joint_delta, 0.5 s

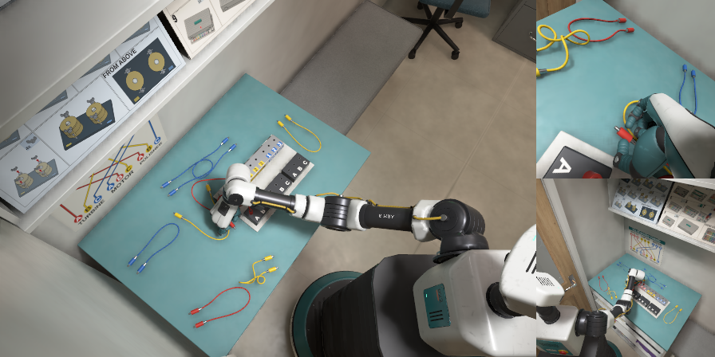R joints 39 17 63 41 -90 -53, 556 -306 5, -17 -4 -99, 64 76 -14, 8, tips 18 30 106, 18 64 108, 6 43 74, -10 40 66, -22 39 60. Torso joints 398. Base. Camera 497 86 1272, -5 -41 -91, -100 0 5

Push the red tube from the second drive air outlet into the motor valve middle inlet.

R457523557556534544501t500500500i500500500m500500500r500500500l500500500 B500500500
